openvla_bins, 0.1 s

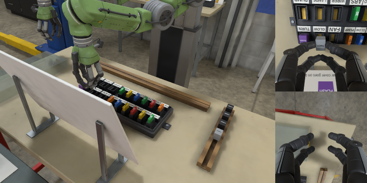R -438 -284 1056, -3 80 59, 39 -54 75, 32, tips 18 -24 146, 18 24 146, -18 24 146, -18 -24 146. L -178 -32 751, -3 81 59, 84 34 -43, 14, tips 19 14 144, 18 -17 145, -18 -5 145, -18 3 145. Base. Camera 530, 4 -80 -59

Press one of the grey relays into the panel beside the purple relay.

128 128 128 128 128 128 66 128 128 128 128 128 128 128 128 128 128 128 128 127 129 130 128 128 128 0 128 128 128 128 128 128 128 128 128 128 128 128 128 128 128
